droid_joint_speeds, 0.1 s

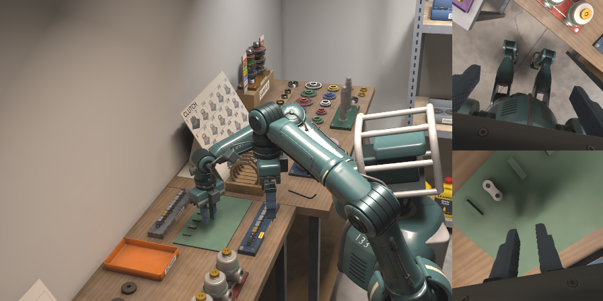R joints -47 135 38 86 -58 76 -107, 504 -336 55, 0 0 -100, -76 -65 0, 21. L joints 160 10 -119 70 -24 107 -129, 348 53 371, 0 0 -100, 0 -100 0, 110. Torso joints 290. Base. Camera 448 1205 1140, -1 -88 -48, -100 4 -6

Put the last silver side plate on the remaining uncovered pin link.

[-0.56, 0.26, 0.27, -0.92, 0.05, 0.10, -1.68, 0.81, 0.00, 0.00, 0.00, 0.00, 0.00, 0.00, 0.00, 0.00, 0.000, 0.000, 0.000, 0.00]
